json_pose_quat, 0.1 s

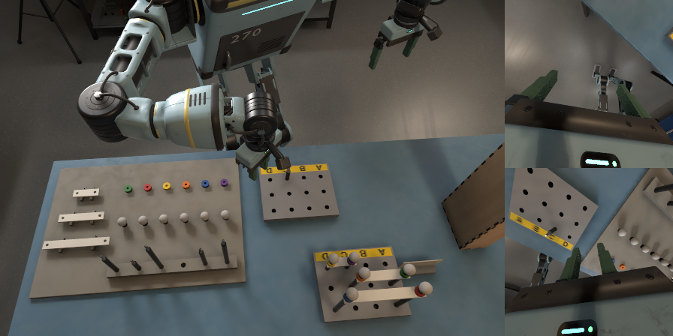R 472 -190 168, 1 0 -100, 40 -91 1, 32. L 332 300 229, 0 0 -100, 0 -100 0, 110. Base. Camera 881 -406 923, -47 23 -85, 44 90 0
{"right": {"position": [0.472, -0.190, 0.168], "rotation": [0.004, 0.978, 0.206, 0.007], "gripper": 0.032}, "left": {"position": [0.332, 0.300, 0.229], "rotation": [0.001, 1.000, 0.000, 0.001], "gripper": 0.110}, "base": [0.000, 0.000, 0.000]}

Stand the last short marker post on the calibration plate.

{"right": {"position": [0.481, -0.244, 0.183], "rotation": [0.005, 0.979, 0.206, 0.005]}}
